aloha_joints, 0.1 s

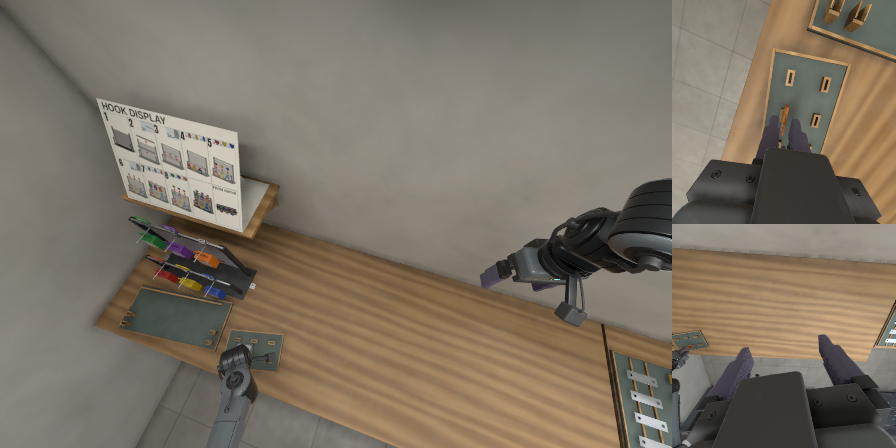R joints -34 127 24 125 -60 16 148, 391 -348 546, 0 0 -100, 0 -100 0, 94. L joints -27 -6 6 88 23 -57 61, 205 312 73, 1 17 -98, 100 -3 0, 17. Torso joints 752. Head 4 62. Camera 224 4 1066, 47 3 -88, 7 -100 0
[-0.473, -0.100, 0.099, 1.542, 0.402, -0.992, 1.065, 0.18, -0.593, 2.222, 0.426, 2.180, -1.046, 0.280, 2.584, 1.00, 0.752, 0.068, 1.081]

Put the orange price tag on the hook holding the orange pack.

[-0.456, -0.105, 0.108, 1.510, 0.395, -0.975, 1.074, 0.18, -0.592, 2.222, 0.426, 2.180, -1.047, 0.281, 2.583, 1.00, 0.752, 0.067, 1.081]
